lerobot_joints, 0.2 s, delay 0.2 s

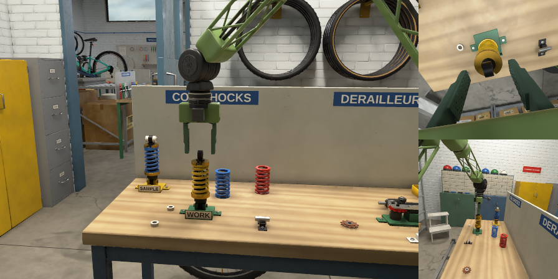R joints -13 30 101 0 50 61, 802 169 191, 0 0 -100, -74 -67 0, 64. Torso joints 559. Base. Camera 86 773 429, 73 -65 -21, -67 -75 0
{"j1.pos": -12.8, "j2.pos": 29.7, "j3.pos": 100.8, "j4.pos": -0.1, "j5.pos": 49.8, "j6.pos": 60.8, "grip.pos": 62, "t1.pos": 559.4, "forward.pos": 0.0, "left.pos": 0.0, "turn_left.pos": 0.0}

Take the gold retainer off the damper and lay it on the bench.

{"j1.pos": -12.8, "j2.pos": 30.2, "j3.pos": 101.7, "j4.pos": 0.0, "j5.pos": 48.0, "j6.pos": 60.7, "grip.pos": 62, "t1.pos": 559.4, "forward.pos": 0.1, "left.pos": 0.1, "turn_left.pos": 0.0}
